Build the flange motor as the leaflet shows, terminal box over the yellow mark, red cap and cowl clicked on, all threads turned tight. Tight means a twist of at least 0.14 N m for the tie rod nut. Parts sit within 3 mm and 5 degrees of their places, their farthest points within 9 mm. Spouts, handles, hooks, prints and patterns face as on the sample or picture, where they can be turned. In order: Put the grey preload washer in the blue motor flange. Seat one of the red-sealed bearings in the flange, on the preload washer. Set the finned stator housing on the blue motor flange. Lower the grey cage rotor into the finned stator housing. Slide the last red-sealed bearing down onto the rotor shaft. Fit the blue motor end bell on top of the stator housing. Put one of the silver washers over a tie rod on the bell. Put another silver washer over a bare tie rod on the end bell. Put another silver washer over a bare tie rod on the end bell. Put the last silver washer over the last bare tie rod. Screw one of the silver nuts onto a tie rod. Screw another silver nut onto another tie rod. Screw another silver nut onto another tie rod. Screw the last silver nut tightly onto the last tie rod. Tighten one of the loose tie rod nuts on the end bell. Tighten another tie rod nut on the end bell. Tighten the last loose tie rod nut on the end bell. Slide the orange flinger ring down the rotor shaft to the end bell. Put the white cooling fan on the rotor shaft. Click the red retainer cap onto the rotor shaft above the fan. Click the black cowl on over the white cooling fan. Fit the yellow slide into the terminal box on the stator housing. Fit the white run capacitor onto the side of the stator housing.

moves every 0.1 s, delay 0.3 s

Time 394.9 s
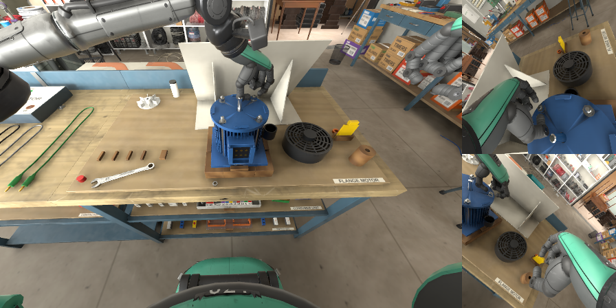C551 R577536312500600500479500598010t517529606i517566608m506543574r490541566l479539560e626535234 L512559345500600501422501437013t516474606i517433608m507456574r490459565l479461559e418522294 E498543

L501499499500445500500
L501500499500445500500e549487504
L501500499500445500500
L500499499499445501500
L501499499499445501500e555504498
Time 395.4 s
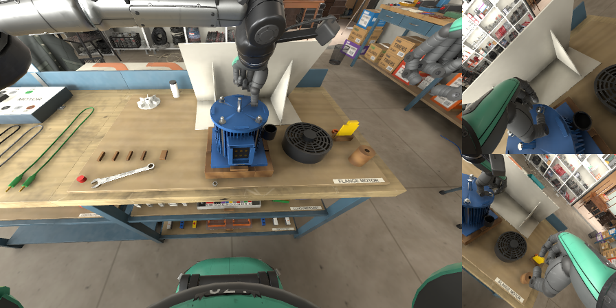C551 R577536312500600500479500598010t517529606i517566608m506543574r490541566l479539560e626535233 L512560345501600501516501401013t517473606i517433608m507456574r490459565l479461559e434510295 E498543

L502500498499445500500
L502501498499446500500t501497499i501504499m500500499e556510491
L501501498499456500500t501500500i500502500m499500500e549503488
L501499499500476500500t500498499i500503499
Lt500492497i501508497m500500498r500500498l500500498
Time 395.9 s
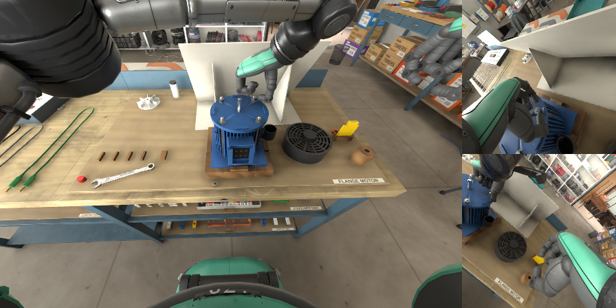C551 R577536312500600500479500598010t517529606i517566608m506543574r490541566l479539560e626535233 L513560345501600501591500460011t517472606i517434608m507456574r490459565l479461559e461512293 E498543

Lt500499500i500499500m500500501r500500501l500500501
Lm500500501l500500501
L500500500500500500500t500500502i499498502
L500501499500498501500t500497501i500499501e504498498
L499502499t500496500
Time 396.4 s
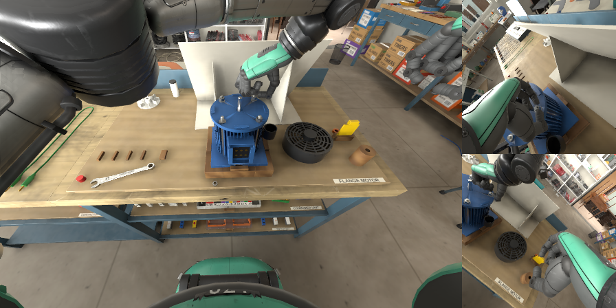C551 R577535312500600500479500598010t517529606i517566608m506543574r490541566l479539560e626535233 L513559344501600501598500480005t518468605i518438607m506457573r490460565l479461559e468511291 E498543

L500501499500501500500t500496500
L499500499500512500500e486500506
L498500500500532500500t500499500e464498511
L498500501500547500500t500503499i500502499
L498500500500553500500t500498497i500506497m500500499r500500498l500500499e446494508
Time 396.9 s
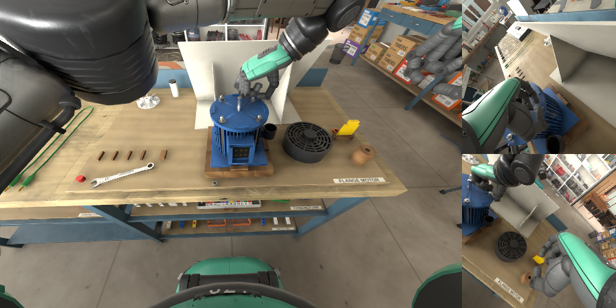C551 R577535312500600500479500598010t517529606i517566608m506543574r490541566l479539560e626535233 L513560344500600501598500479003t518465606i518435608m506457574r490459566l479461560e468511290 E498543

L498498500500554500500t501491495i502511495m500500497r500500497l500500497
L498499500500554500500t501486493i503513494m500500497l501500497
L497500501500554500500m500500497r500500497
L497500501499555500500t499487493i501510496m500500497r499500497l501499498
L497499501499555500500m500500497l500500498
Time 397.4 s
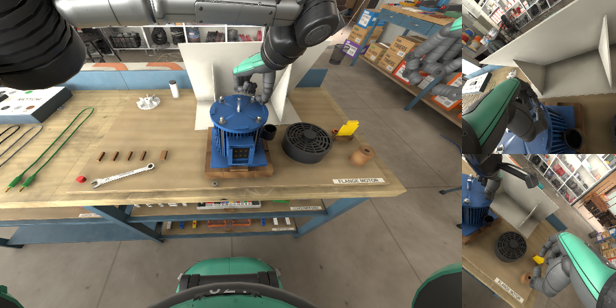C551 R577536312500600500479500598010t517529606i517566608m506543574r490541566l479539560e626535233 L513560345500600501539501408000t520464605i520442605m506457571r491460564l479461557e440509295 E498543

L496499502500554500500t498488493i501510495m500500497r500500497l500500498
L496500502500553499500m500500497l500500498e467522496
L496500503500552499500m500500497r500499497l500499498e478523498
L497500504500552499500t498486492i501512494m500500497l500499498e492523502
L497499505500552499500
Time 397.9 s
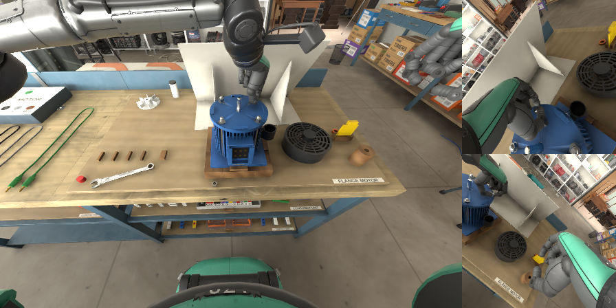C551 R577536312500600500479500598010t517529606i517566608m506543574r490541566l479539560e626535233 L513560344499600501445500416000t522461606i520443606m506457567r490460560l479460554e419518294 E498543

L497499506499552499500i502513493m500499498r500499498l500499498
L497499506499553499500t497486491i503513493
L497500506499548499500t497492495
L497500506500530499500t495500498i501506496m500500502r500501502l500501501
L497500505500512500500t494512503i500495500m500501508r500501504l501501503
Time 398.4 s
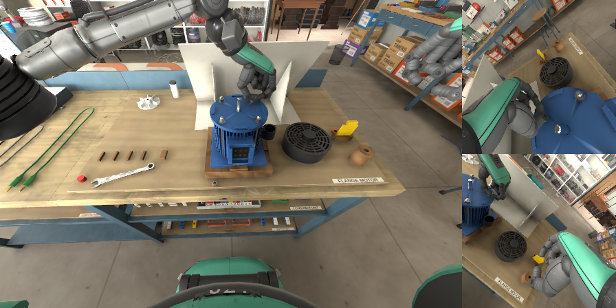C551 R577536312500600500479500598010t517529606i517566608m506543574r490541566l479539560e626535234 L513560344499600501400499496000t525454603i519444607m506456563r490458556l478459551e424530297 E498543

L496500505499501500500t493519504i498489501m500501506r500501508l501502507
L496500506499491500500t492521506i498489502m500500504e492496498
L496502506499471500500t492520505m500500502e475493495
L498503504499454500500t492511501m500500505r500500502l500500502e465489491
L499500499500448499500t498501498r500500502e468482489
